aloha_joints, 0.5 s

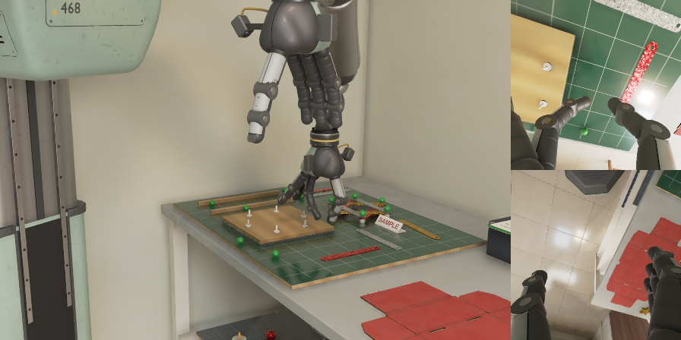R joints 120 11 -113 97 -69 27 85, 513 -21 357, 0 0 -100, 0 100 0, 126, tips 0 -75 145, 23 74 147, 0 74 147, -23 74 147. L joints 90 -5 129 120 55 -19 -32, 300 431 81, 0 0 -100, 98 -22 0, 22, tips 0 25 146, 23 -103 129, 0 -14 147, -23 -102 130. Torso joints 880. Base. Camera 948 -688 487, -58 78 -24, 81 59 0
[1.562, -0.082, 2.258, 2.098, 0.959, -0.337, -0.559, 0.17, 0.000, 0.025, 0.146, 0.023, -0.103, 0.129, 0.000, -0.014, 0.147, -0.023, -0.102, 0.130, 2.089, 0.189, -1.978, 1.689, -1.213, 0.468, 1.480, 1.00, 0.000, -0.075, 0.145, 0.023, 0.074, 0.147, 0.000, 0.074, 0.147, -0.023, 0.074, 0.147, 0.880, 0.000, 0.000, 0.000]

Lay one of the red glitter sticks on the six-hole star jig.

[1.571, -0.116, 2.227, 1.969, 0.956, -0.245, -0.556, 0.10, 0.000, 0.016, 0.145, 0.023, -0.103, 0.130, 0.000, -0.014, 0.147, -0.023, -0.103, 0.129, 2.089, 0.189, -1.978, 1.690, -1.213, 0.467, 1.480, 1.00, 0.000, -0.075, 0.145, 0.023, 0.074, 0.147, 0.000, 0.074, 0.147, -0.023, 0.074, 0.147, 0.880, 0.000, 0.000, 0.000]
